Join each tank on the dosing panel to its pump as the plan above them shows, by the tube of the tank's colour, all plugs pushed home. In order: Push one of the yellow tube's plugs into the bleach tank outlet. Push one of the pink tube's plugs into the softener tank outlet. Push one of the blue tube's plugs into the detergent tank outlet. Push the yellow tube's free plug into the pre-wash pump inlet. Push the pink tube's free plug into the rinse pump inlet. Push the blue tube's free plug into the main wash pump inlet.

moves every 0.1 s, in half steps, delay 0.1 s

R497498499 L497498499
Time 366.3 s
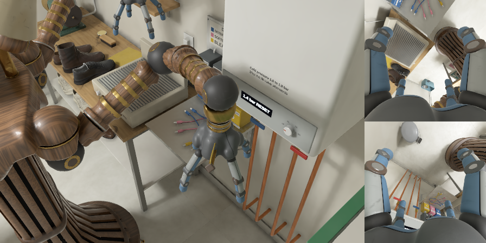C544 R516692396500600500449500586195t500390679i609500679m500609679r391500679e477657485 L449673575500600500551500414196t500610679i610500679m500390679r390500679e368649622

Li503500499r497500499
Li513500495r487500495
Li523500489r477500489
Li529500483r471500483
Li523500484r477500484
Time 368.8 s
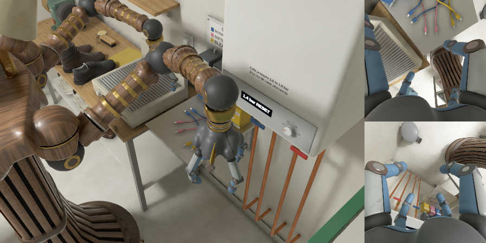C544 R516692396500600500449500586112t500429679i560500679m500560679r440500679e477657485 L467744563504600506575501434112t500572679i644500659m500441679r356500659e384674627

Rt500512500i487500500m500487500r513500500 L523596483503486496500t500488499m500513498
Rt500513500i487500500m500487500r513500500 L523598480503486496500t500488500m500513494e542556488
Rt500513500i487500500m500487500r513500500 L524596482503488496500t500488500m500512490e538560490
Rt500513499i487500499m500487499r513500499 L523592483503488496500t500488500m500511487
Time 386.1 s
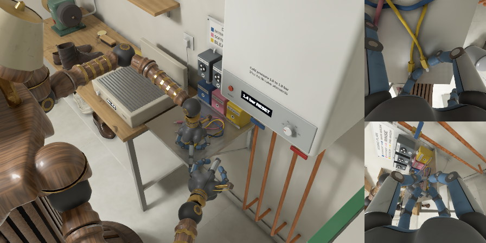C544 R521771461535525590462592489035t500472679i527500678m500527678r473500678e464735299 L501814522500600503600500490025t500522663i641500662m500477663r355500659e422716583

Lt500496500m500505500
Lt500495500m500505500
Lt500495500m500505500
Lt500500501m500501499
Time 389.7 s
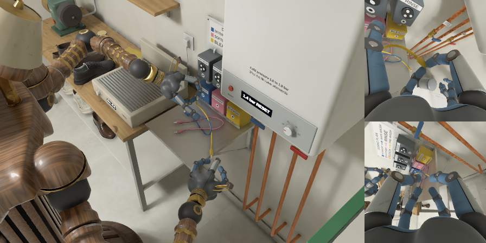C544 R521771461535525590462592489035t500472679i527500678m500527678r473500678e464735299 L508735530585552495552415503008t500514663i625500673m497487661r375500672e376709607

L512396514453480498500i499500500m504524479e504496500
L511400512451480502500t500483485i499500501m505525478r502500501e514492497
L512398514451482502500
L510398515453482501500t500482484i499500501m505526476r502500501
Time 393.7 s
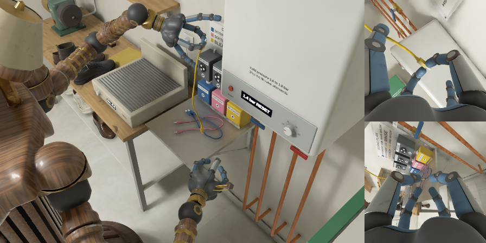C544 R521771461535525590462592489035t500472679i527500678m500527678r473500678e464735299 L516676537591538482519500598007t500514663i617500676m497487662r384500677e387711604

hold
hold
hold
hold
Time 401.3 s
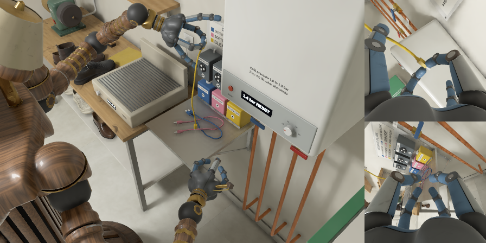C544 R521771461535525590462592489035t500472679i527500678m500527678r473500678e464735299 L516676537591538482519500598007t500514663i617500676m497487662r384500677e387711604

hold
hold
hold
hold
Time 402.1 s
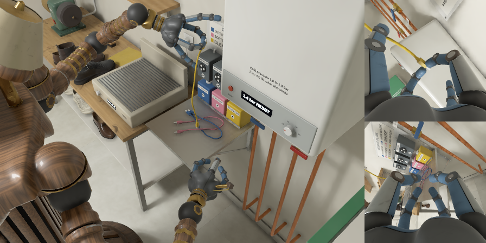C544 R521771461535525590462592489035t500472679i527500678m500527678r473500678e464735299 L516676537591538482519500598007t500514663i617500676m497487662r384500677e387711604

hold
hold
hold
hold
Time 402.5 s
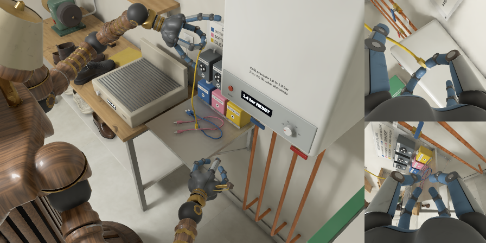C544 R521771461535525590462592489035t500472679i527500678m500527678r473500678e464735299 L516676537591538482519500598007t500514663i617500676m497487662r384500677e387711604

hold
hold
hold
hold
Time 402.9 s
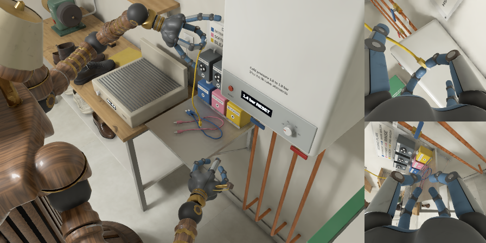C544 R521771461535525590462592489035t500472679i527500678m500527678r473500678e464735299 L516676537591538482519500598007t500514663i617500676m497487662r384500677e387711604

hold
hold
hold
hold
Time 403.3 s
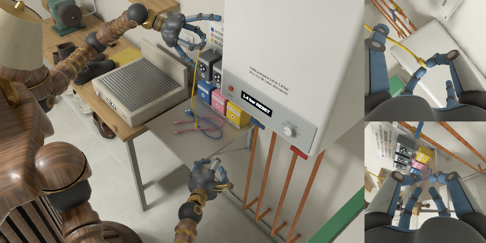C544 R521771461535525590462592489035t500472679i527500678m500527678r473500678e464735299 L516676537591538482519500598007t500514663i617500676m497487662r384500677e387711604

hold
hold
hold
hold
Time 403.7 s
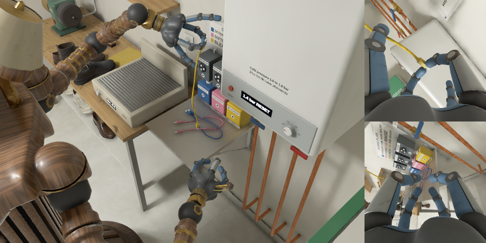C544 R521771461535525590462592489035t500472679i527500678m500527678r473500678e464735299 L516676537591538482519500598007t500514663i617500676m497487662r384500677e387711604

hold
hold
hold
L479498482
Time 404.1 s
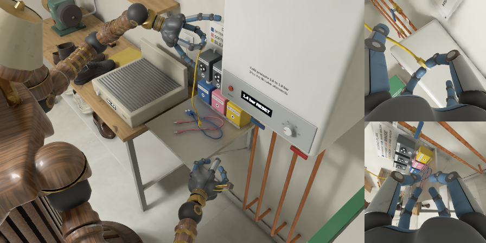C544 R521771461535525590462592489035t500472679i527500678m500527678r473500678e464735299 L516676537591538482519500598007t500514663i617500676m497487662r384500677e387711604

L461498462
L451498449
L447498445
L446498443e498482501
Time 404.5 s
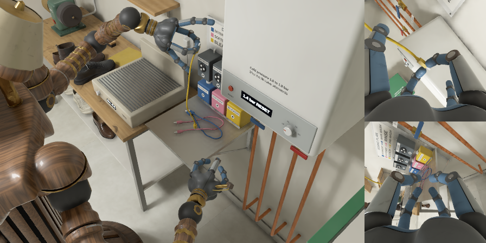C544 R521771461535525590462592489035t500472679i527500678m500527678r473500678e464735299 L509676530591537482519500598007t500514663i617500676m497487662r384500677e387710604

L447500445t500478480i498500501m503531470r501500501
L453514448t500476477m503533466
L463530458
L486550483t500477479m503532468
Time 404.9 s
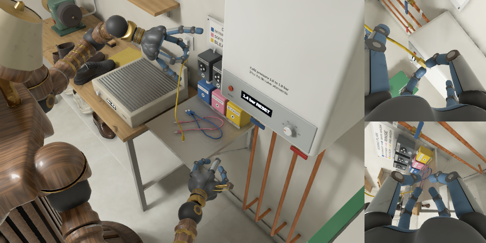C544 R521771461535525590462592489035t500472679i527500678m500527678r473500678e464735299 L498678517591537482519500598007t500514663i616500677m497487662r385500677e387706604

L509564509t500479481i498500501m503529472r501500500
L531568527t500481484m503527476e488566500
L544566538t500485488i495500502m503522482r504500501e486564499
L551564547t500487489i497500501m503519485r503500501e486564496
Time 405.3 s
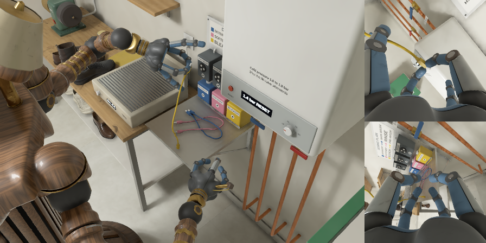C544 R521771461535525590462592489035t500472679i527500678m500527678r473500678e464735299 L502692519591537482519500598007t500514663i614500678m497487662r386500678e386717604

L556564551t500485487i499500500m503523481r501500500e491562491
L557566549t500482485i502500499m503526477r498500499e492558490
L553572546t500480482i503500499m503529473r497500499e493560488
L543580540t500478480m503531469e489562488
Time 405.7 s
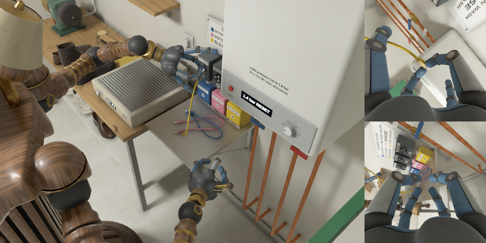C544 R521771461535525590462592489035t500472679i527500678m500527678r473500678e464735299 L515707529591538482520500598007t500514663i613500678m497487662r387500678e383730602

L531588531498500501500t500476477i502500499m503534465e485566485
L517594518489498501500r499500500e479578479
L504598507480498504500e474588473
L491592505468496508500t500478479m503533467e468592467
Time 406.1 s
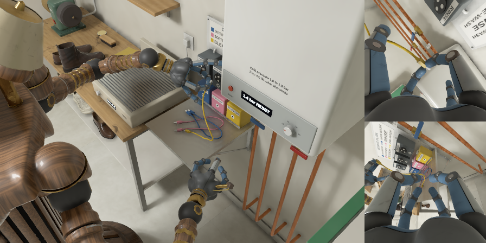C544 R521771461535525590462592489035t500472679i527500678m500527678r473500678e464735299 L521727534590538480519506598007t500513663i615500677m497487663r385500677e379745599

L487582505456496511500t500481483i496500502m503529473r504500502e465588465
L484568504452496513500t500484486i492500503m503524479r507500503e466576466
L485554506452496513500t500485487i496500502m503523480r505500502e470564466
L485546506452496513500t500483485i501500500m503526477r500500499e470558466
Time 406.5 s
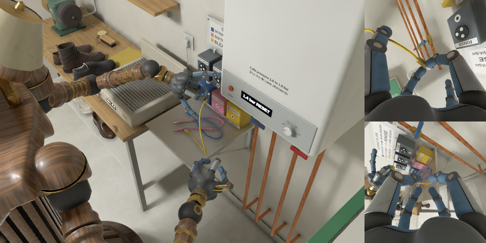C544 R521771461535525590462592489035t500472679i527500678m500527678r473500678e464735299 L519744535588537470515539591007t500514663i610500679m497487663r389500679e372764591

R497500504 L482546505452496513500t500480482i504500498m503529472r497500498e472556465
R495500521505498504500 L481546506452496513500t500478480i504500498m503532469r496500498e470556462
R492500543508496510500 L481546506452496513500t500476477m503534464r497500499e471554459
R488500566513494516500 L480544509454496512500e470552457
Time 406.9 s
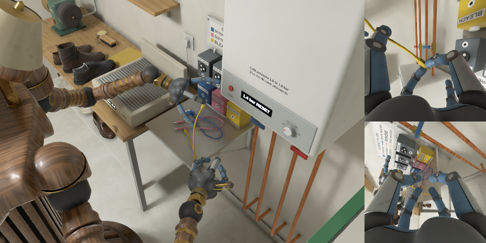C544 R521771464533524591459591491035t500472679i527500678m500527678r473500678e465737301 L515754536586532460507570571007t500513663i613500678m497487663r387500678e365778583

R488502582518494520500 L480544509452496513500e470552455
R487502592519492522500 L479544507452496513500r499500500e473552451
R486502595519492522500 L479546507454496512500e473550446
R485502593521492521500 L480542504453496510500e476546447
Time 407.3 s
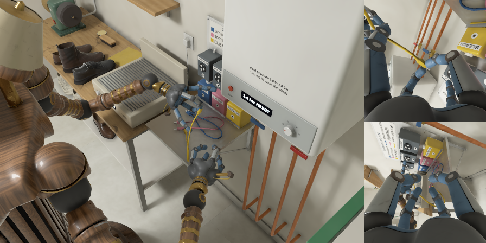C544 R518771482525517595446584499035t500472679i527500678m500527678r473500678e475748312 L511764537585524453497591541007t500513663i614500678m497487663r385500677e358790573

R485502593521492521500 L481536503454498512500t500477479m503533467r501500500e481540449
R485502593519494522500 L489522504462498510500t500480482i499500500m503529473r502500501e493528463
R485502593519494522500 L495508503474498507500t500479481i500499500m503531471r501500500
R486504590519492522500 L497500499486500503500
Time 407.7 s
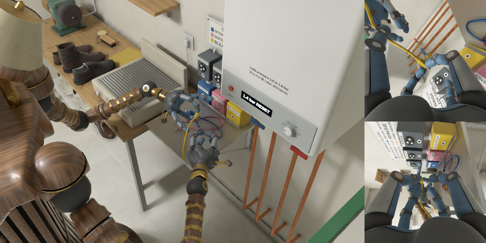C544 R515772503517506598433574507035t500472679i527500678m500527678r473500678e482763330 L509771538585515449489599511007t500513663i614501677m497487663r386500678e353799561

R488502582520492519500 Lt500482484i496499502m503527476r504500502
R489502563516494516500 L497498499500500500500t500485488i494500502m503522482r506500502
R492500543511498512500 Lt500488490i497500501m503519485r503500501
R495498521506500506500 Li501500500r499500499
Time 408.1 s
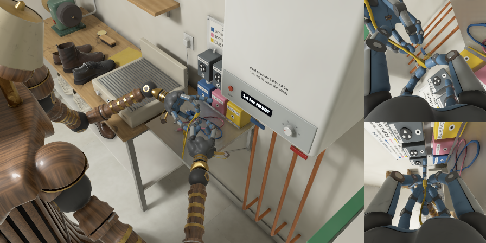C544 R513773520511496599423562511035t500472679i527500678m500527678r473500678e485773346 L508771538584514448488599507007t500513663i611500679m497487663r390500679e353799560

Li503500499r496500498
L499498498
Li503499499r497500499
hold
hold
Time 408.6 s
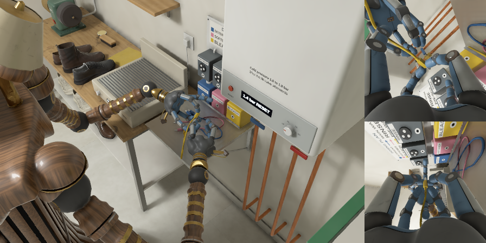C544 R513772521512494599422561513035t500472679i527500678m500527678r473500678e484776349 L508771538584514448488599507007t500513663i613501678m497487663r387500677e353799560

R499498498 L499498498
L498498496
hold
hold
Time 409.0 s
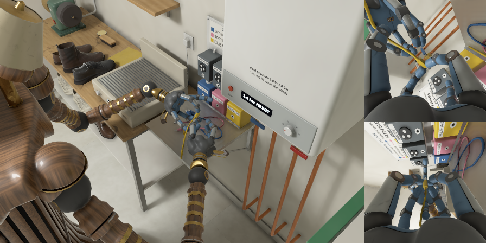C544 R513772521512494599422561513035t500472679i527500678m500527678r473500678e484776349 L509771538584514448488599507007t500513663i614501678m497487663r385500677e353799560

R499498498
hold
R495498507
R488496525
R481494540500502500500
R476494543
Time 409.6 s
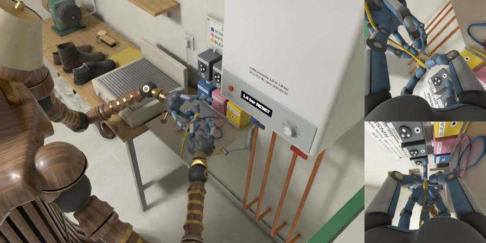C544 R512772524511494599422561513035t500472679i527500678m500527678r473500678e485777351 L509771538584514448488599507007t500513663i614501678m497487663r385500677e353799560

R472492536500502500500
R469492526
R475494514
R487496505
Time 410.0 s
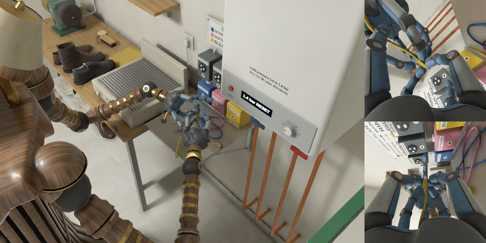C544 R507771532513495599422561513035t500472679i527500678m500527678r473500678e482783359 L509771538584514448488599507007t500513663i615500678m497487663r385500677e353799560

R496498500
hold
Rt500505500i496500501m500496501r504500501
hold
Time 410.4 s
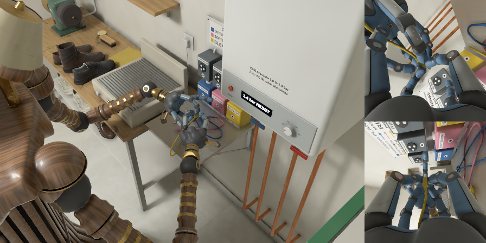C544 R505771533513495599422561513035t500472679i527500678m500527678r473500678e481785360 L509771538584514448488599507007t500513663i615500677m497487663r385500677e353799560

Rt500505500i495500500m500495500r505500500
Rt500505500i494500500m500494500r506500500
Rt500505500i494500500m500494500r506500500
Rt500505500i494500500m500494500r506500500 L499498498
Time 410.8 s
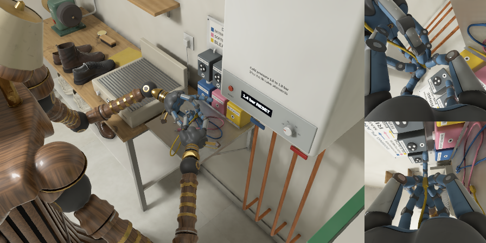C544 R505771533513495599422561513024t500478679i522500679m500522679r478500679e481785360 L508771538584514448488599507007t500513663i615500677m497487663r385500677e353799560

Rt500506499i494500499m500494499r506500499
Rt500506500i493500499m500494499r506500499 Lt500486489m503520484r499500500
Rt500501500i493500499m500499500r504500500 Lt500484487m503524480
Rt500502499i496501498m500497499r503500499 Lt500482484m503527476
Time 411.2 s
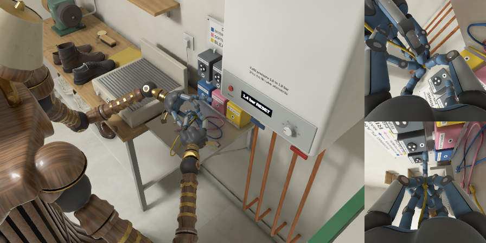C544 R506771533513495599422561513014t500484680i518499680m500517680r483500680e481785360 L509771538584514448488599507007t500513663i615500677m497487663r385500677e353799560

Rt500515490i477501485m500477486r522500486 Lt500480482m503530472
Rt500528480i460501468m500460469r539500469 Lt500478479m503533467
Rt500535472i450501454m500451455r548500455 Lt500476476m503535463
Rt500534474i451501456m499452457r547501458
